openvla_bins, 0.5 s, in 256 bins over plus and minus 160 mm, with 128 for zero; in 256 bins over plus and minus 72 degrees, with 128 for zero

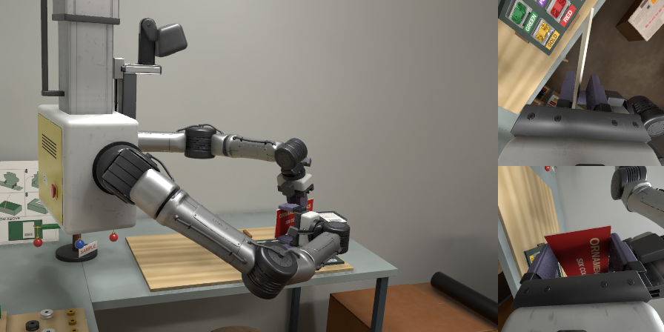R 103 164 1607, -78 -18 59, 7 -98 -21, 84. L 148 117 1657, 15 87 46, 78 18 -60, 22. Base. Camera 1493, 7 -97 -22

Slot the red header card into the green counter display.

128 128 128 128 128 128 222 128 129 128 128 128 128 0 128 128 128
